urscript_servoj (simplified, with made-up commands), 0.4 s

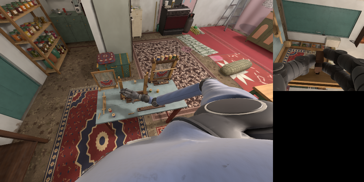R joints 38 53 -97 102 39 14 49, 688 -116 223, 65 76 3, -6 2 100, 9, tips 0 -16 176, 15 17 178, -15 15 179. Torso joints 909. Base. Head -23 53. Camera 123 -37 996, 54 -23 -81, -40 -92 0
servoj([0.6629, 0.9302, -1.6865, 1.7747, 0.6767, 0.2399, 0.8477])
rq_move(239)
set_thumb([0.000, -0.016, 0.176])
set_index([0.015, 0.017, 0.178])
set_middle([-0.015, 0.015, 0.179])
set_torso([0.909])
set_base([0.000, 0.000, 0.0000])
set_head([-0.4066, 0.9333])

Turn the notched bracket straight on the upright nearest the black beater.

servoj([0.7657, 0.9990, -1.7181, 1.9199, 0.4634, -0.0092, 0.7282])
rq_move(255)
set_thumb([0.000, -0.006, 0.172])
set_index([0.015, 0.011, 0.175])
set_middle([-0.015, 0.006, 0.175])
set_base([0.000, 0.000, 0.0001])
set_head([-0.4050, 0.9329])
